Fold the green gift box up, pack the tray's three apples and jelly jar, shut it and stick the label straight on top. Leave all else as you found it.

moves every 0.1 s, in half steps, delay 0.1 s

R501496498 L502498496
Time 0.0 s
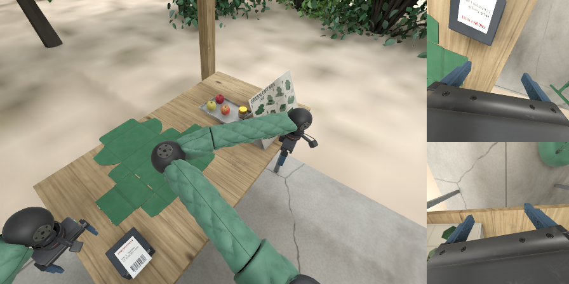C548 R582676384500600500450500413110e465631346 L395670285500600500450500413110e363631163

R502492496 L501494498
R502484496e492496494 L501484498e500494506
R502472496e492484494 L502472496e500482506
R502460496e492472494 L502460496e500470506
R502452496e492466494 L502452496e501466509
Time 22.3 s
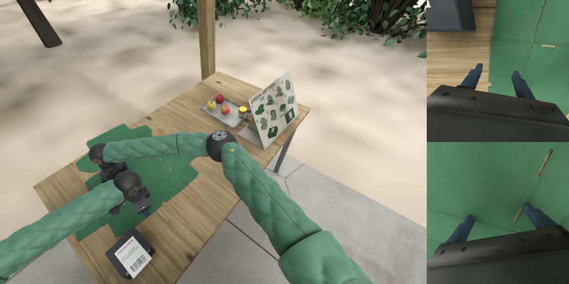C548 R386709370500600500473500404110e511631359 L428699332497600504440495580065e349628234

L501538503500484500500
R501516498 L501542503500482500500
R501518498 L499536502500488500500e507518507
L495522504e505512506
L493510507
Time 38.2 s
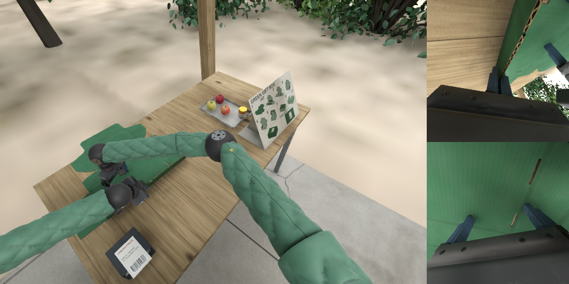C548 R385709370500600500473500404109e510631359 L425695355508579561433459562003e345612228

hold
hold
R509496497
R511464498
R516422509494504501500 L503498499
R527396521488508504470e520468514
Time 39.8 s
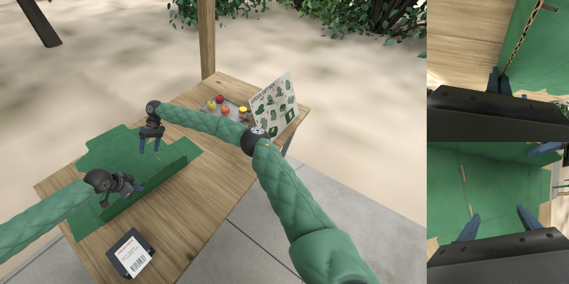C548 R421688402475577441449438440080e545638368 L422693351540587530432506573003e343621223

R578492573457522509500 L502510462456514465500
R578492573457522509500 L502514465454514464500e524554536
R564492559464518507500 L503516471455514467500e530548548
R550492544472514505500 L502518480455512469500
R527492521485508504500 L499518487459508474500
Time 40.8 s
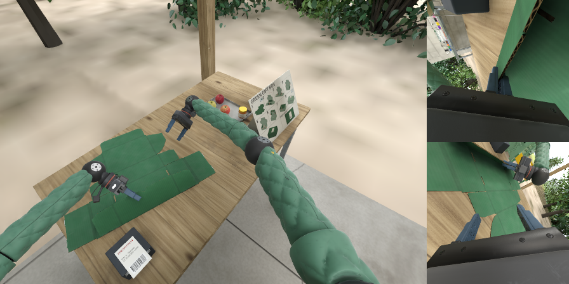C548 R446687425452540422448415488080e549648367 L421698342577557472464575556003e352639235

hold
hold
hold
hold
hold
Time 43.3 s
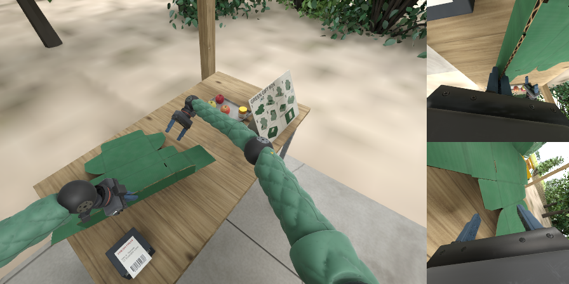C548 R445687425453540422448415488080e548648366 L429666329533585542448479583003e336608204

hold
L499496497
L498496496
R503496495
L499496497500498500500
hold
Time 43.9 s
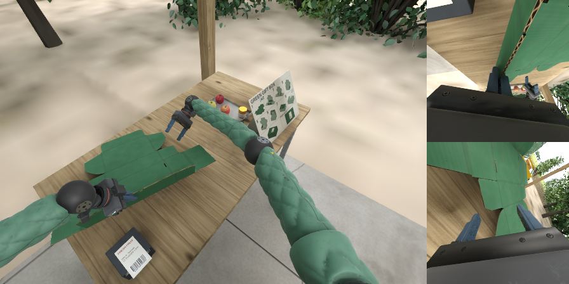C548 R446687425453540422448415488080e548648366 L429666328533585542448479583003e336608204

R501496496
R498498492
R494506484e465498495
R488514475
R485518468
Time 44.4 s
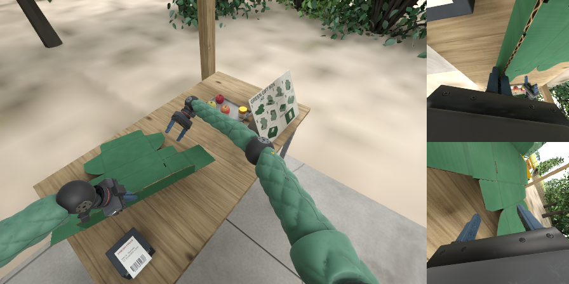C548 R445688424453540422448415488080e549648367 L429666328533585542447480582003e336608204

R483524461
R481526460
R483526461
R485518468502500501500
R490510479502500501460
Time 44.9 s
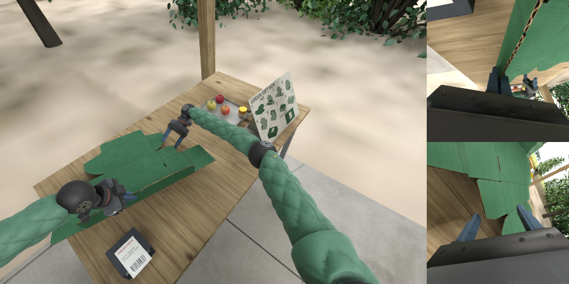C548 R440695415453541422448415488080e553654365 L429666328533585542447480582003e336608204

R495504489500502500460
R501498496500500500460
R502496497500500500460
R501494498500500500461
hold
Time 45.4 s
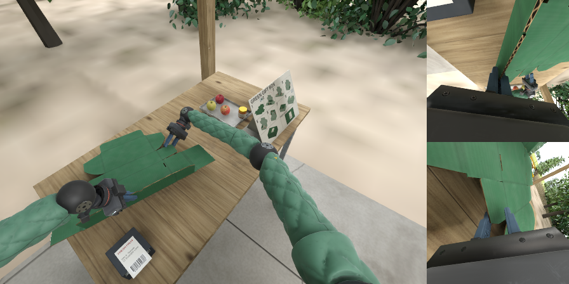C548 R439697412452541422448415487018e554655365 L429666328533585542447480582003e336607204

R504498501
hold
R504496501
R503492502
R503488502
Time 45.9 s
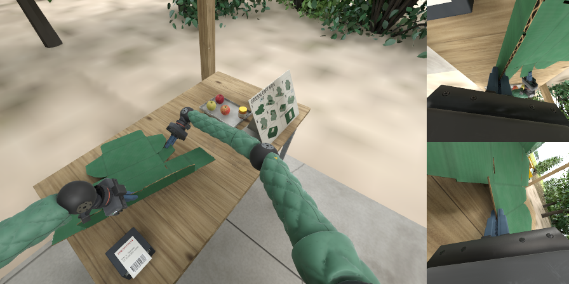C548 R438696412452540422448415489002e554656365 L429666329533584543447479582003e336608204

R502484504
R502482504
R502482504
R503482502
R503482502
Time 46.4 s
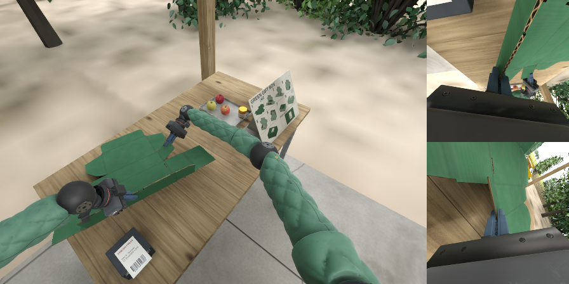C548 R438693413451540422448415489002e554654365 L429666329533584543447479582003e336608204

R504486501505498503500e472490502 L499500494
R506488499514498507500e489488505 L498508496496500502500
R507486497524498514500 L499516497494500501500
R508484496532496520500 L499520497496500499500
R507484493537496523500 L498520499496500499500
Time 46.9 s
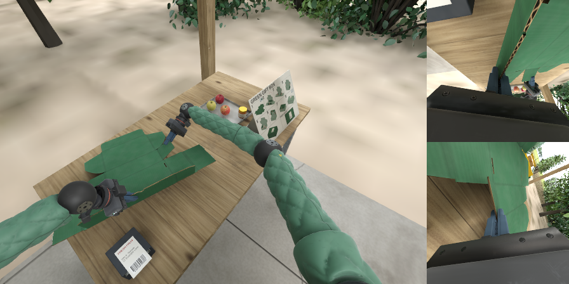C548 R438690413449543425452414483002e560652366 L429667329534584542448480583003e336609204

R508484491539496524500 L497520498496500499500
R511484488539498524500 L498520499497498501500
R512486486542498524500e547502498 L498522499497498501500
R513488485542496524500e547502496 L500520500496498499500
R512490482542496524500e546508493 L498522499497498498500
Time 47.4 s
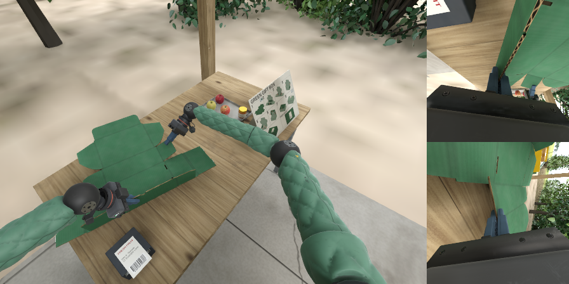C548 R440686410438554443471417453002e577653366 L428675329535586538448485584003e337612205

R514492480540496523500e544514489 L497522501498498499500
R515494479540496523500e545516487 L497522501498498499500
R516494477542496524500e543518486 L497520501497498501500
R515498474540496523500e543520483 L498520499497498501500
R515500474539496522500e541520482 L497520501
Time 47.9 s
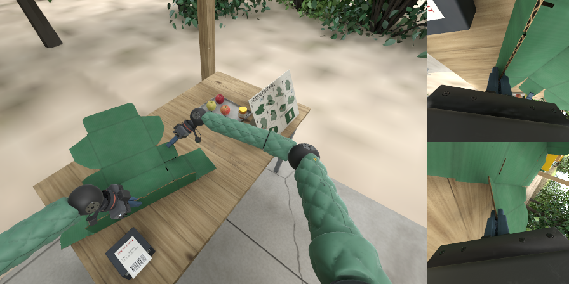C548 R443685406426556461487432428002e595655362 L428681329538586535448489584003e337616207

R515502474540496523500 L496522499497498501500
R516506472541496521500 L496522499497498501500
R518508474540496520500 L497520501497498501500
R518512474540498520500 L497522501497498501500
R516512472539498522500 L497522501497498501500e506510516
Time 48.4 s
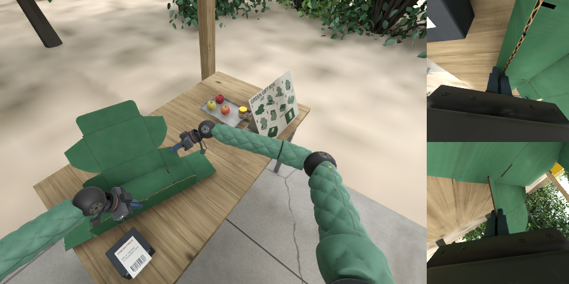C548 R447687399414547482500464407002e610661356 L428688330540586532448493585003e337620208

R515512474535498519500 L497518498
R512510479529498515500e515526481 L498512499499496502500
R509508484520498509500 L498512499497496501532
hold
R501500496506498499500
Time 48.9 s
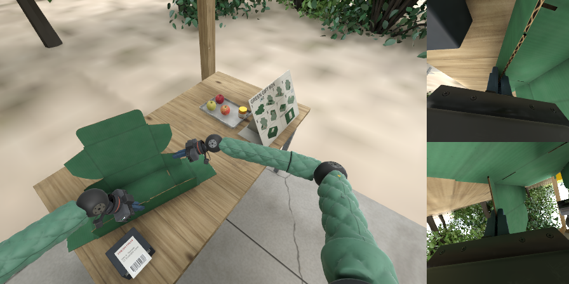C548 R451690394407535493504489401002e619668349 L428693330541586531447495585003e338622209

hold
hold
hold
L495486494502500501500
L484462484
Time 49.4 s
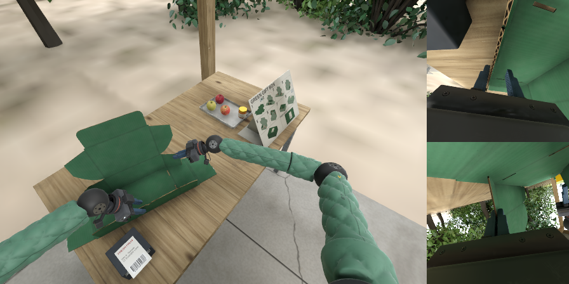C548 R451690394406534493505492400002e620668349 L428694330540587530446495584035e338622209

L468438476503500499515
L449422468e485472448
L427426472502500494500e484482438
L405448486502500487500e488504440
L390476497504500481500e491528446
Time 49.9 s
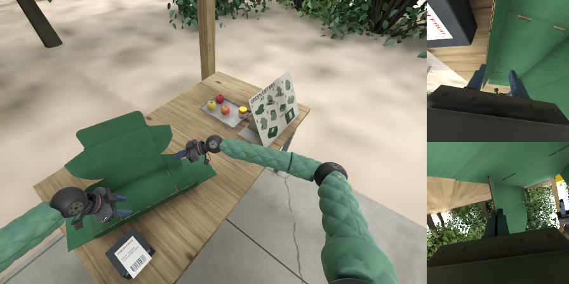C548 R451690394406534493505492400002e619668349 L416678325541585532446494584050e334616196

L384488503502500480500e495534458
L383492505502500479500e497530469
L385492506503500478500
L385492508502500479500
L389496513502500482500
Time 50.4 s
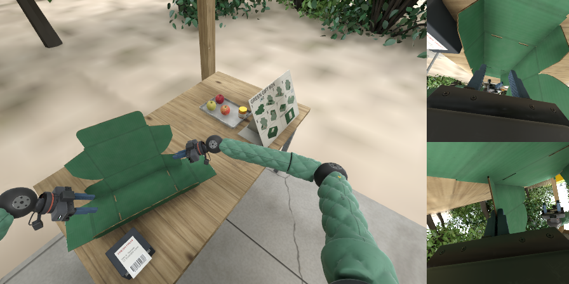C548 R451691394406534493505491400002e619668349 L385675326556575534446503584050e333622183

L394506527503500485500e507530536
L404518548502500487500e512530564
L424524562e516528579
L447526560499498497500e518526583
L472520544e516518565
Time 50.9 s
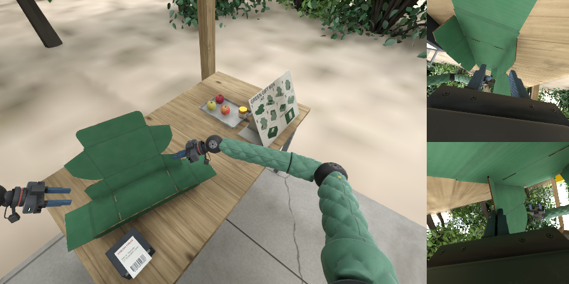C548 R451690394406534493505492400002e620668349 L358678336566567534447509585050e334630191

L492508519
hold
hold
hold
hold
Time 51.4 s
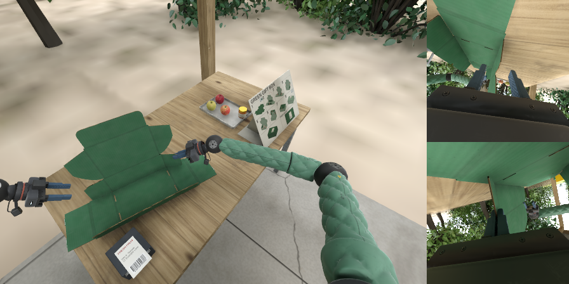C548 R451690394406534493505492400002e620668349 L354681342566566535447509584050e336631197

hold
R500500500 L502496501
hold
hold
hold
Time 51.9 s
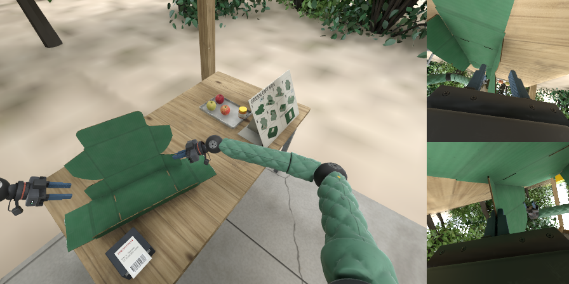C548 R451691394406534492505491400002e619668349 L354681342566567535447509584050e336631197

L509506504
L519516511500502500500
L528526516498504499500
L532530520498504499500
L537534520498504499500e516520547
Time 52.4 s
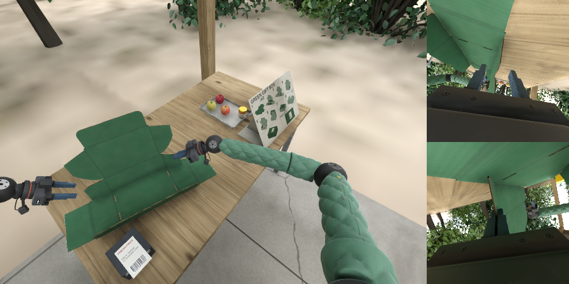C548 R451691394406534492505492400002e619668349 L358684345567567533448510585050e337633200

L535532519497502498500
L530524516498502499500
L522518510498502499460
L509508504500502500460
L504500501500500500460
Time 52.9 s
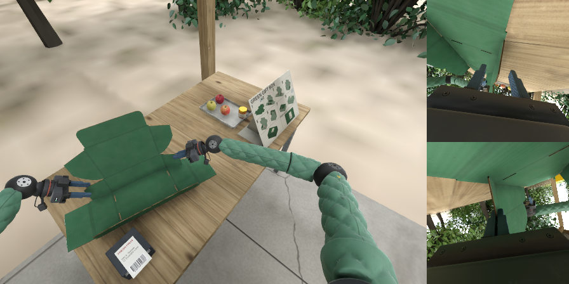C548 R451691394406534492505491400002e619668349 L365692350568566531450512586050e339637207

L499496497500500500467
hold
hold
L501498498
hold
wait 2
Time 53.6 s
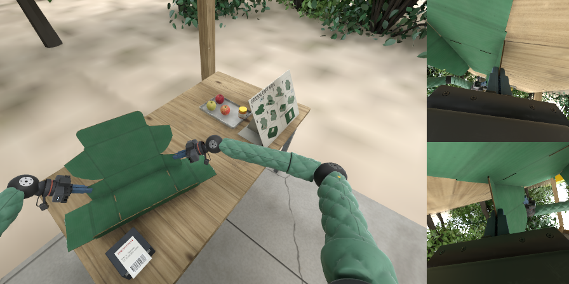C548 R451691394406534492505491400002e619668349 L366693350569566530451512586002e340637208

L502498497500496500500
L507496490499482502500
L511496484498466503500e487488459
L519496476497450505500e481472443
L524494473495440507500e480460440
L525496478495444507500e486452461
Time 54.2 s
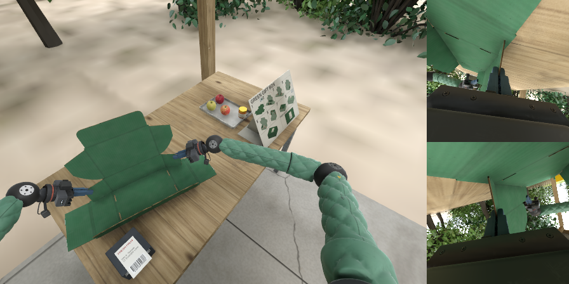C548 R451691394406534493505492400002e620668349 L369692348558568545431512571002e336633197

L523496484495450507500
L522496489497454505500
L521496490497460505500
Re486504503 L521496490495464504500e501478516
L523498491495464504500e502512511
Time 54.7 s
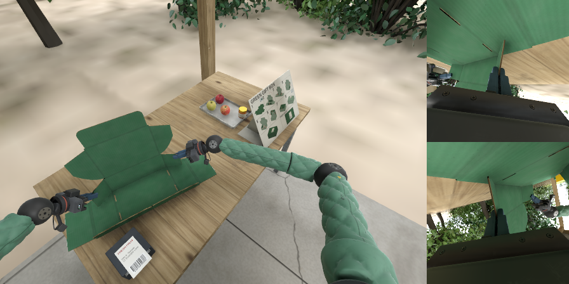C548 R451691394406534493505492400002e619669349 L375692344527572564405509531002e333617189

L523498494495460504500e505534518
L525498495495456504500
L526498498495454504500
L529498503495446507500
L533498508495438507500e519532581
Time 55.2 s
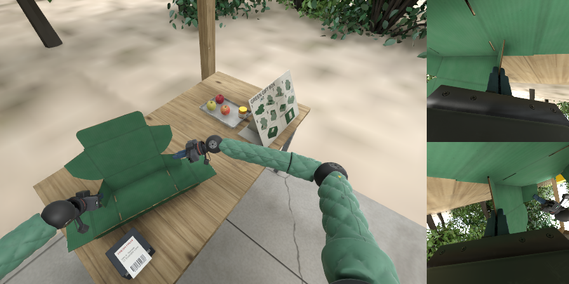C548 R451691394406535493504492400002e619668349 L381691342498575567401505491002e334622192

L534498514495434507500e528524604
R498498499 L532498517495430507500e540528622
L530500520495432507500e548528625
L527500524495430507500e558524632
L524500526494432505500e564524626
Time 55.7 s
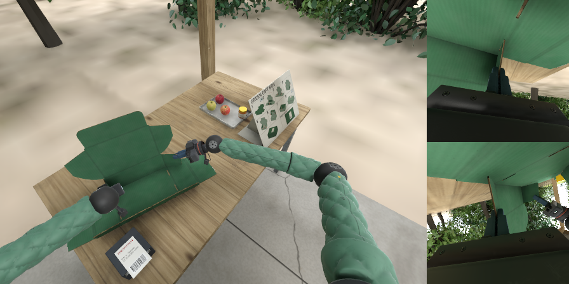C548 R451691394406534493504492400002e619668349 L390691347455575549425498434002e342628218

R498496496501500498500 L520502528494430505500e574530626
L514502529494432508500e576536613
L510504531493430507500e582512614
R499496497 L508504527494440505500e573476601
L504502522497452505500e563456585
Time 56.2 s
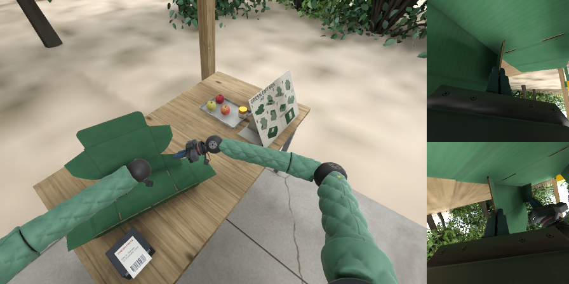C548 R451691394406534493504492400002e619668349 L395691355431572507481491402002e360632249

L499502512498468503500e547470559
L499500502497486501500e527494531
hold
hold
L501500496497500501500
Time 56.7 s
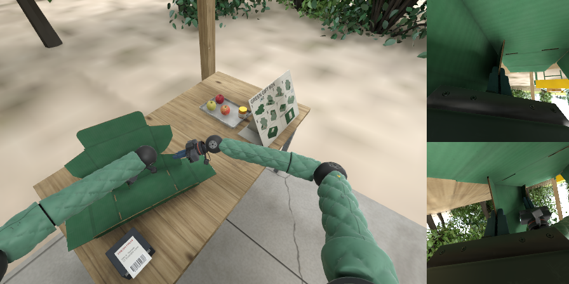C548 R451691394406534493504492400002e619668349 L395692359430571489506490401002e368625260

L501500496
hold
hold
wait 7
L500498486498516499500e493472495
L500498476501536496500e472450474
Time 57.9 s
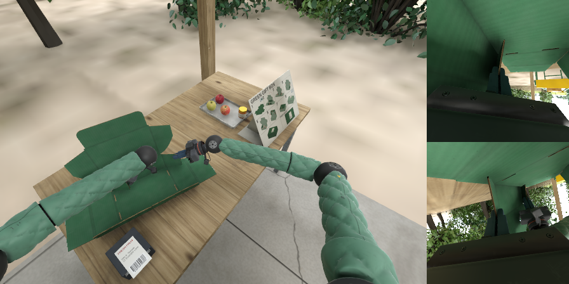C548 R451691394406535493504492400002e619668349 L395692359430571490504490401002e368625260

L492498465502554494500e451462444
Re490504500 L488496460503566492500e438474421
L484498460503570492500e430498401
L481498460503572492500e431506389
L476498464501572491500e437498387
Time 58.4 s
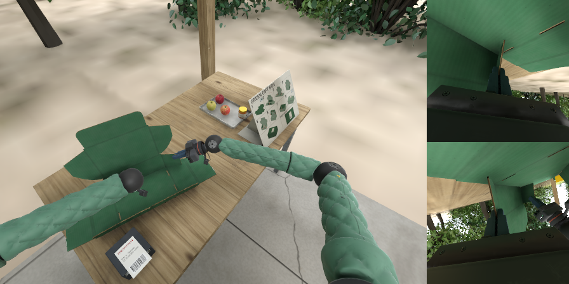C548 R450691394407535492505492400002e619668349 L393691351438574527454494411002e352614241

L473498469501570491500e445494389
L474500477502558494500
L480498484501544496528
L488500489501524498500
L496500495500508500500
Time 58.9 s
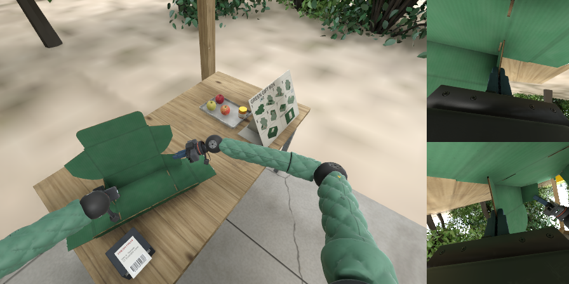C548 R451691394407535493505492400002e619668349 L387691345469575558412501453006e339612212

R501498498 L498498499
L501492496
L506474480
L514456461499498497510e496478485
L522444440502484489500e492478473
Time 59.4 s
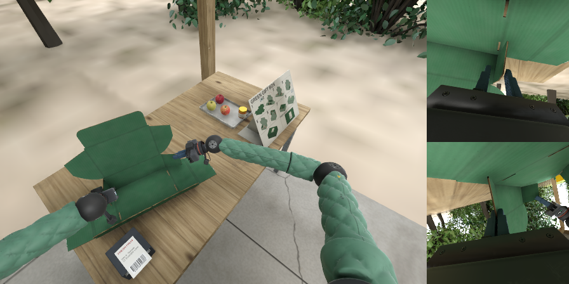C548 R451691394406535493505491400002e619668349 L388688342470576558411501454039e338612209

L522442425505466479500e491492464
L518466425505448467500e492514470
L510486429507434461500e493532475
L506500431508426457500e493534475
L504504430509426455500e493536468
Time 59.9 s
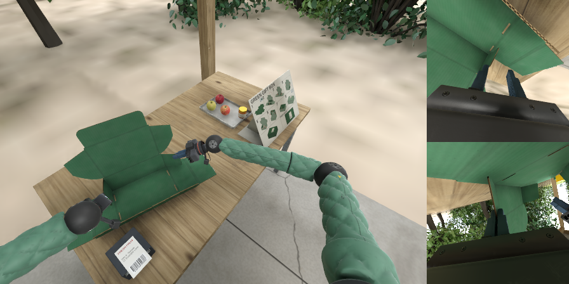C548 R451691394406535493505491400002e619668349 L393679323467581549442524422040e335611199

L506498431509426455500e495536468
L509498431508426457500e493532464
L508498432508426457500e494530459
L508502435508430457500e496530456
L506498448508442464500
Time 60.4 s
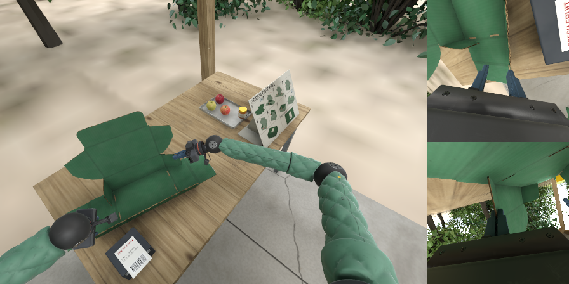C548 R451691394406535493504491400002e619668349 L395680305474590535518540410040e333619187

L507500458505454472500
L504500476503476485500
L501498491501492496500
hold
hold
